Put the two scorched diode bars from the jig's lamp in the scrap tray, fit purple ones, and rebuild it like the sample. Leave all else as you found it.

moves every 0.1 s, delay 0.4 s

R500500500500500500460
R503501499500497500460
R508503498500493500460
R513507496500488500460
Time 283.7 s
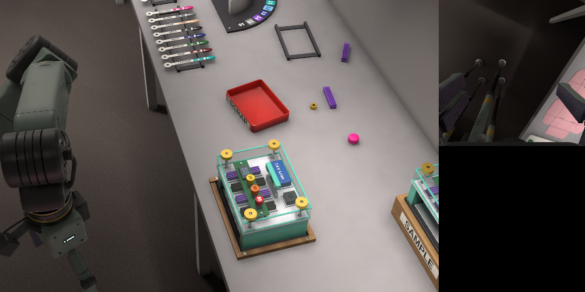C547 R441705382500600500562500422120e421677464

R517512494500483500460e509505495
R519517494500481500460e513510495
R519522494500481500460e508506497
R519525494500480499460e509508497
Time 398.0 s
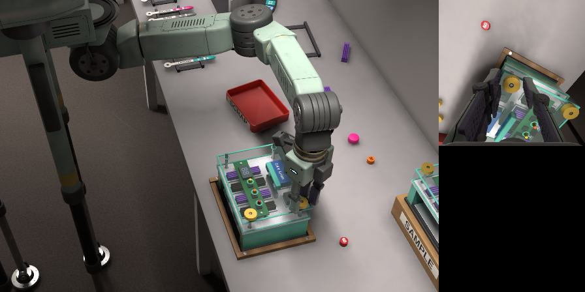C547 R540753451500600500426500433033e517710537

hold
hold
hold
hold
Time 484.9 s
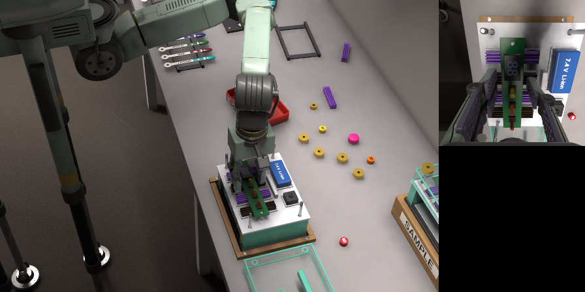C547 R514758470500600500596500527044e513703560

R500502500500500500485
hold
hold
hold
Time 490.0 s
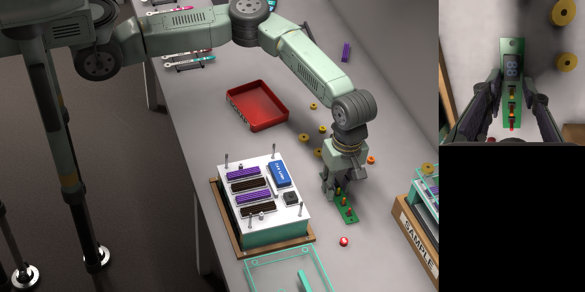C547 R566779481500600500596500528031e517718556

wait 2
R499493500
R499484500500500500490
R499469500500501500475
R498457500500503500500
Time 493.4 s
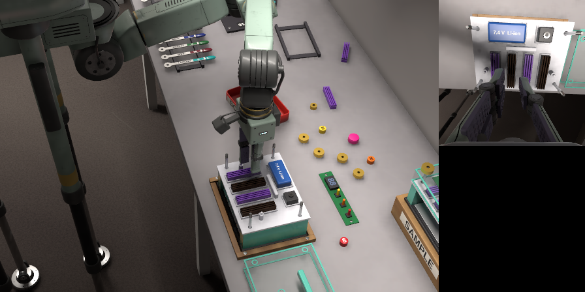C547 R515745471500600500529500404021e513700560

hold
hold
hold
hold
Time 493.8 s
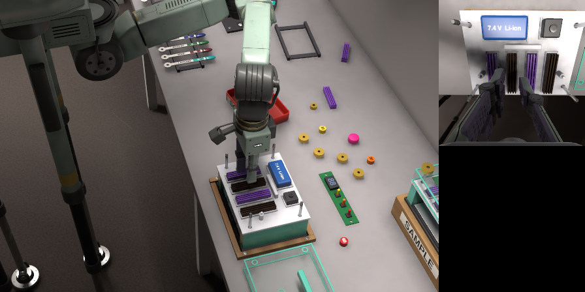C547 R514752471500600500527500404021e513702560

hold
R500505500
R500511500
R501516500
R501516500
R500513500
R500508500
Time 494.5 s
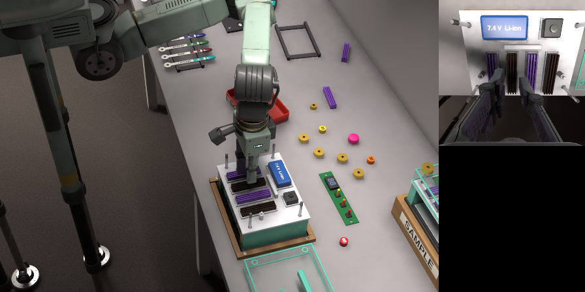C547 R514753471500600500527500404021e513702560

hold
R500501500
hold
hold
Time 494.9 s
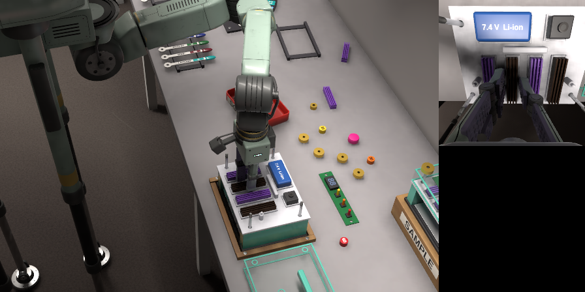C547 R514760471500600500527500404021e514705561

R500500500500500500491
hold
hold
hold
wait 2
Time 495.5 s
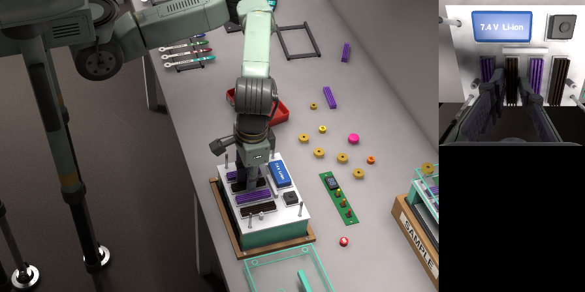C547 R514760471500600500527500404021e514706561

R500500500500500500495
R500500500500500500504
hold
hold
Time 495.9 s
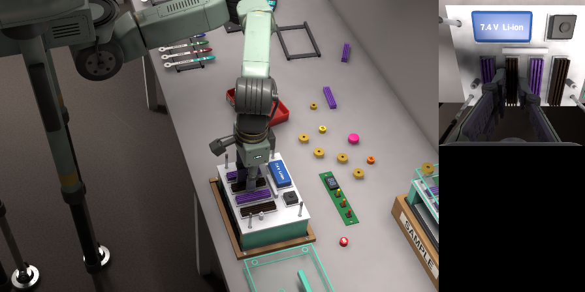C547 R514760471500600500527500404016e514706561

R500492500
R500482500
R500469500
R500460501
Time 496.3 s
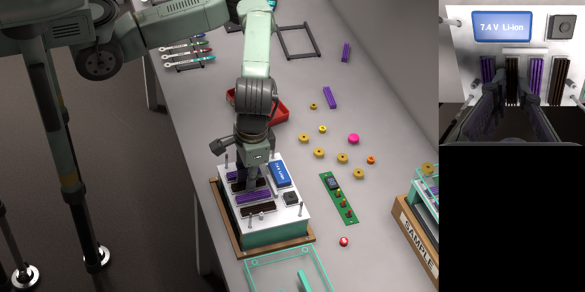C547 R514760471500600500527500404015e514706561

R501464506
R502475513
R505488528
R507496542500501500500
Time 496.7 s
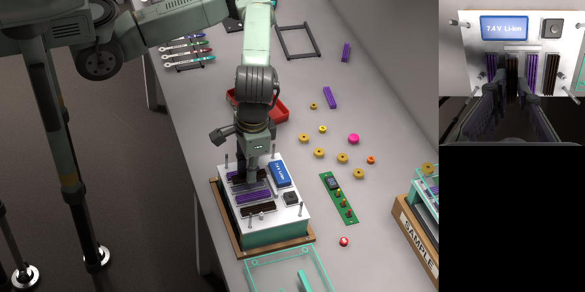C547 R515751471500600500527500404015e513702561

R509500552
R509501555501501501500e477501549
R509500555501501501500e470493548
R509500556501502500500
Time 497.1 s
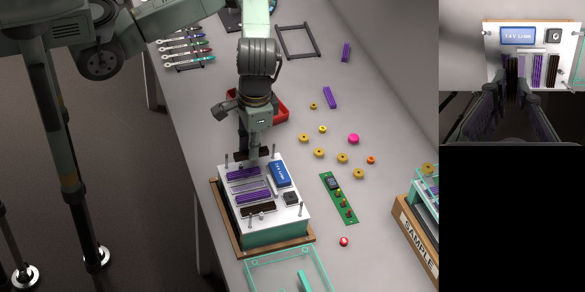C547 R516742479500600500527500404015e510698566

R509500555e470506542
R510500557e463497540
R509501556501501500500e462496536
R509505554e466507533
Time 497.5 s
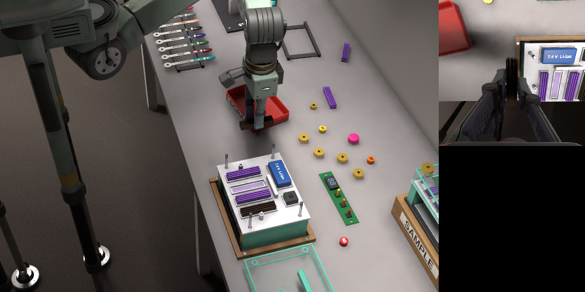C547 R520742503500600500525500403015e500698587

R508516548500501500500e469507526
R507529541e470504522
R505539527501501500500e482511515
R502544514e493520510
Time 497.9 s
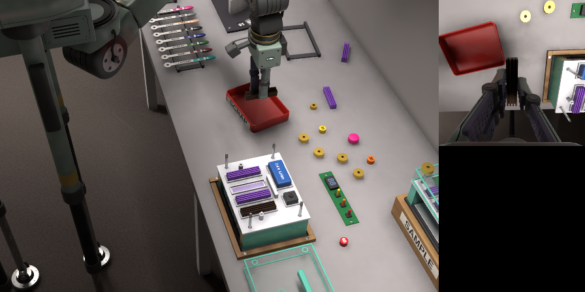C547 R524742527500600500523500403015e485699604

R501536504e499517505
R500522501
R499511500
hold
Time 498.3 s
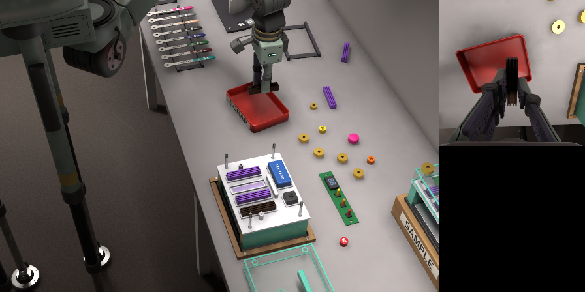C547 R526756542500600500522500402015e474703614

hold
R501499499
R501500499
R502505500
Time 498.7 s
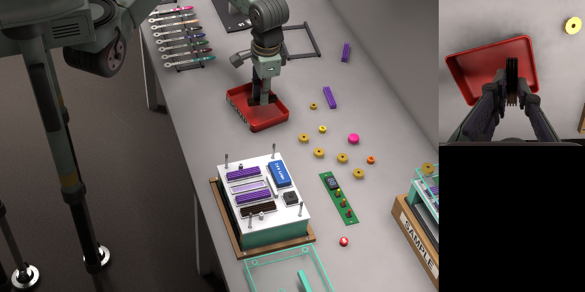C547 R526765543500600500522500402015e473709616

R503510502500501500500
R503517502
R501521500
R500520500
R500516500
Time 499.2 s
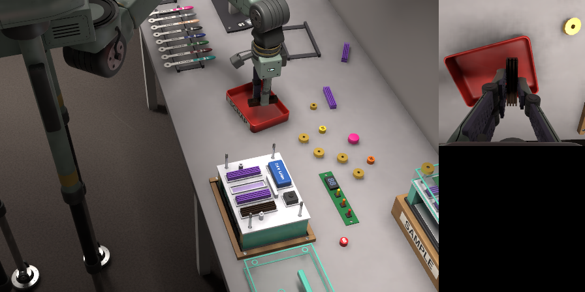C547 R527765543500600500522500402015e474709616

R500511500
R500507500500500500510
R500503500500500500508
hold
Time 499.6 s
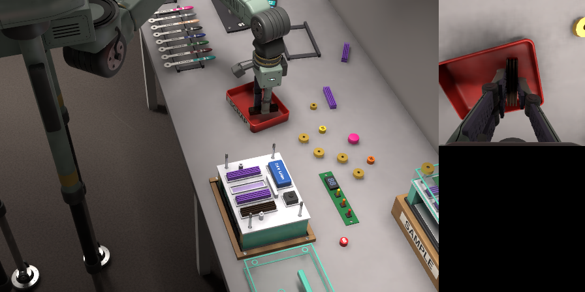C547 R527773543500600500521500402015e474713616

hold
hold
hold
R500493500
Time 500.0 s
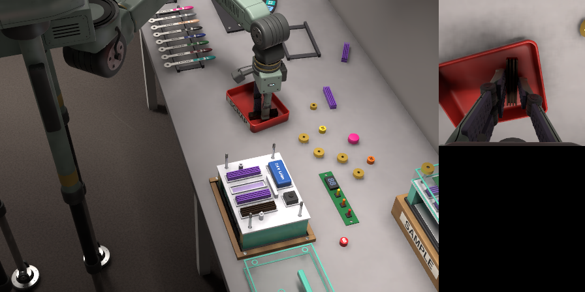C547 R527777543500600500521500402022e475715616

R500484500
R500471500
R500459500500500500497
R500451498
R499451493
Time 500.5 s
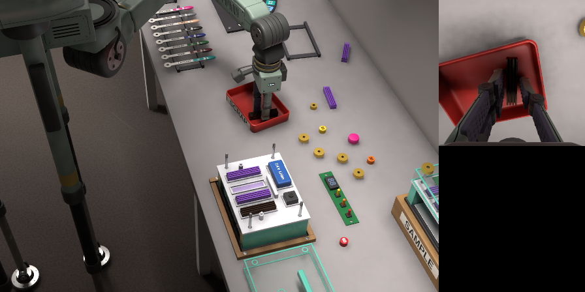C547 R527776543500600500521500402023e474714616

R499454481
R499464469
R498477457500499500500
R498490450
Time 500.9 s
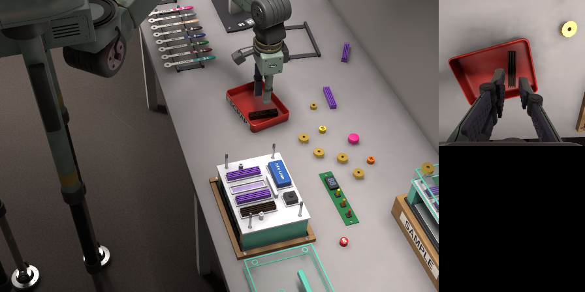C547 R527760543500600500521500402020e474706615

R497497446500499500500
R498499446
R497500447499499500500
R497500446499498500500
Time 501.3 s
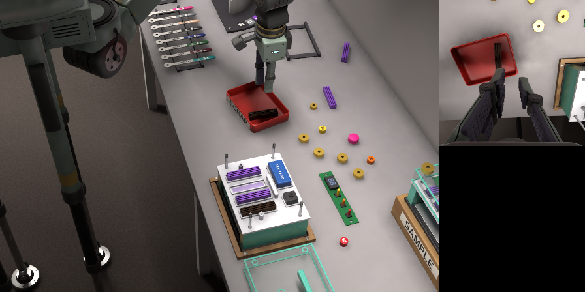C547 R527744531500600500521500402020e481697607

R497500447e528500459
R498500448e529508457
R498501447499499500500e526506454
R497501446
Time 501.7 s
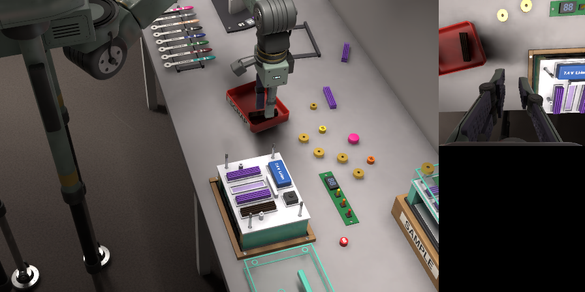C547 R526743511500600501522501403020e494692592

R497500447500499500500
R497500448500499500500
R498500453499499499500
R498502460499499499500
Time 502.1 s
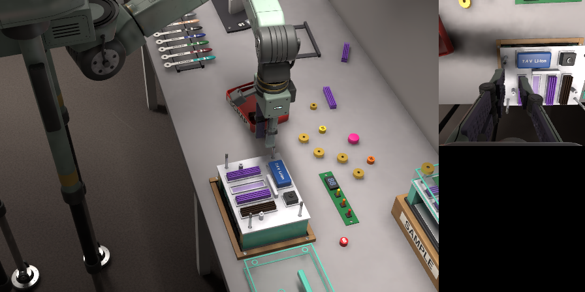C547 R525743485500600501524501403020e506693572

R499511474
R500520487
R501521496
R500516499
